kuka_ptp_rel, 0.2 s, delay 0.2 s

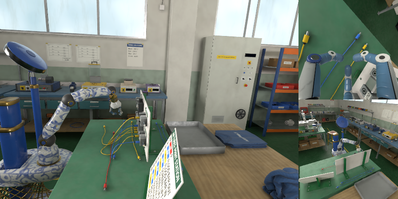R joints 4 25 37 68 -1 71 21, 561 260 121, 20 38 -90, 97 8 25, 26, tips 0 -21 132, 19 11 133, -19 11 133. Torso joints 298. Base. Camera 631 -1290 647, 12 96 -24, 99 -12 4

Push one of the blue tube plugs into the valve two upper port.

PTP_REL {A1 -1.76, A2 7.64, A3 0.80, A4 -4.65, A5 -0.49, A6 -1.23, A7 -6.61}
